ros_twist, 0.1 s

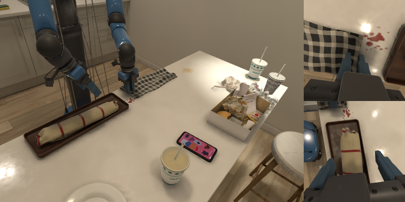R 602 -279 1075, 18 46 -87, 98 2 21, 94. L 570 -39 945, 2 9 -100, -2 -100 -9, 18. Base. Camera 1208 -597 1560, -51 59 -63, 71 70 9

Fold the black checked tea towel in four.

right_twist: {linear: {x: 0.000, y: 0.000, z: 0.000}, angular: {x: 0.00, y: 0.00, z: 0.00}}
right_gripper: {position: 0.094}
left_twist: {linear: {x: 0.004, y: 0.000, z: -0.001}, angular: {x: 0.00, y: 0.00, z: 0.00}}
left_gripper: {position: 0.046}
cmd_vel: {linear: {x: 0.000, y: 0.000}, angular: {z: 0.00}}
